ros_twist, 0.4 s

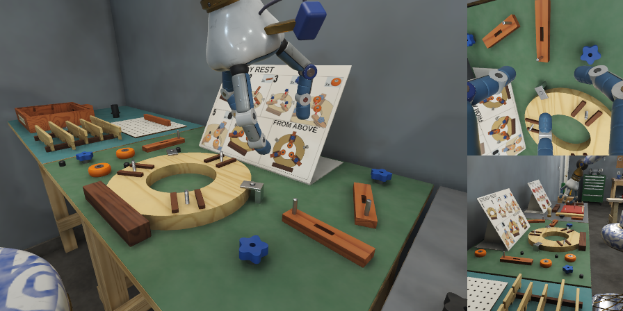R 496 1 199, 39 -3 -92, -83 43 -36, 75, tips 0 -46 147, 40 23 147, -39 23 147. Base. Camera 268 -245 279, 53 77 -35, 82 -57 -1

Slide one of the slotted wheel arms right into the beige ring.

twist: {linear: {x: 0.067, y: -0.068, z: 0.025}, angular: {x: 0.13, y: -0.19, z: -0.25}}
gripper: {position: 0.060}
thumb: {thumb_x: 0.000, thumb_y: 0.006, thumb_z: 0.000}
index: {index_x: -0.002, index_y: -0.003, index_z: 0.000}
middle: {middle_x: 0.004, middle_y: -0.005, middle_z: 0.000}
cmd_vel: {linear: {x: 0.000, y: 0.000}, angular: {z: 0.000}}
